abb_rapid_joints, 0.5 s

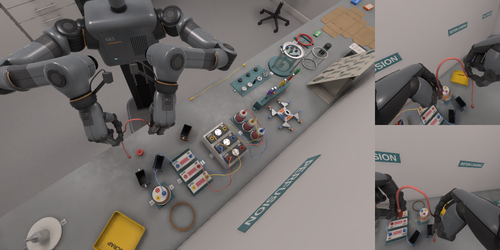R joints 81 66 -48 117 75 -85 92, 585 -79 1236, 5 39 -92, 96 -27 -6, 0, tips 18 37 108, 24 50 110, 6 44 65, -13 42 58. L joints 74 51 -37 113 67 -88 77, 584 24 1237, 0 -38 -92, -100 0 0, 0, tips 15 -41 122, 25 -60 126, 6 -46 120, -13 -42 57. Torso joints 663. Base. Camera 823 42 1780, -37 16 -92, 28 96 6
T_ROB_R: MoveAbsJ [80.8,65.5,-47.9,116.7,74.5,-85.3,92.3], vmax, fine, tool0;
T_ROB_R: g_MoveTo 0.0;
T_ROB_R: Set_thumb [17.6,37.1,108.3];
T_ROB_R: Set_index [24.2,50.1,109.7];
T_ROB_R: Set_middle [5.6,44.1,65.5];
T_ROB_R: Set_ring [-13.5,42.3,57.7];
T_ROB_L: MoveAbsJ [73.5,50.8,-37.5,112.9,67.1,-88.1,77.3], vmax, fine, tool0;
T_ROB_L: g_MoveTo 0.0;
T_ROB_L: Set_thumb [14.8,-40.9,121.8];
T_ROB_L: Set_index [24.6,-59.8,126.2];
T_ROB_L: Set_middle [5.6,-45.8,120.4];
T_ROB_L: Set_ring [-13.5,-41.9,57.1];
Set_torso [663.3];
Set_base [0.0,0.0,0.0];

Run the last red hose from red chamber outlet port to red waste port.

T_ROB_R: MoveAbsJ [72.9,69.3,-42.5,117.9,78.3,-74.5,94.1], vmax, fine, tool0;
T_ROB_R: Set_thumb [17.6,42.4,105.7];
T_ROB_R: Set_index [23.2,44.4,106.2];
T_ROB_R: Set_middle [5.6,44.1,65.4];
T_ROB_R: Set_ring [-13.3,42.1,57.8];
T_ROB_L: MoveAbsJ [87.8,46.5,-34.2,98.7,74.1,-96.0,73.7], vmax, fine, tool0;
T_ROB_L: Set_thumb [25.2,-83.2,93.9];
T_ROB_L: Set_index [21.6,-25.4,107.6];
T_ROB_L: Set_middle [5.6,-30.5,109.7];
T_ROB_L: Set_ring [-13.4,-42.7,56.3];
Set_torso [664.6];
Set_base [0.2,0.0,0.0];
